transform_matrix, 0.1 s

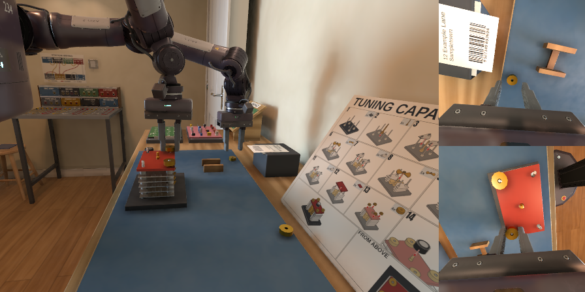R 436 40 966, 0 -1 -100, -97 23 0, 24. L 661 175 911, 0 -1 -100, -100 0 0, 40. Base. Camera 380 -562 1148, 29 91 -29, 96 -29 4
right matrix: -0.231 -0.973 0.000 0.436 -0.973 0.231 -0.009 0.040 0.008 -0.002 -1.000 0.966; gripper: 0.024
left matrix: -0.001 -1.000 0.002 0.661 -1.000 0.001 -0.008 0.175 0.008 -0.002 -1.000 0.911; gripper: 0.040
base: 0.000 0.000 0.000

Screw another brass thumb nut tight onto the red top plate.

right matrix: -0.673 -0.739 -0.005 0.435 -0.739 0.673 -0.008 0.040 0.010 -0.001 -1.000 0.965; gripper: 0.000
left matrix: -0.001 -1.000 0.001 0.661 -1.000 0.001 -0.007 0.175 0.007 -0.001 -1.000 0.911
